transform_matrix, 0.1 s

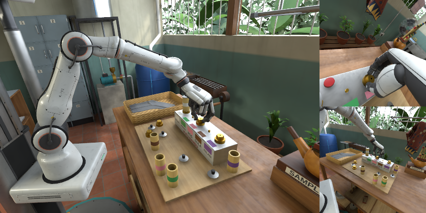R 693 207 136, 1 1 -100, 87 -49 1, 23, tips 21 43 176, 34 87 178, 9 87 177, -14 61 79, -31 59 72. Base. Camera 518 -566 568, -3 91 -42, 100 0 -7
matrix: 0.488 0.873 0.013 0.693 0.873 -0.488 0.009 0.207 0.015 0.007 -1.000 0.136; gripper: 0.023; thumb: 0.021 0.043 0.176; index: 0.034 0.087 0.178; middle: 0.009 0.087 0.177; ring: -0.014 0.061 0.079; little: -0.031 0.059 0.072
base: 0.000 0.000 0.000

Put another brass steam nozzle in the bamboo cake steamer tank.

matrix: 0.785 0.620 0.003 0.694 0.620 -0.785 0.001 0.208 0.003 0.001 -1.000 0.137; gripper: 0.008; thumb: 0.023 0.057 0.172; index: 0.032 0.081 0.176; middle: 0.009 0.079 0.174; ring: -0.015 0.060 0.079; little: -0.030 0.059 0.073
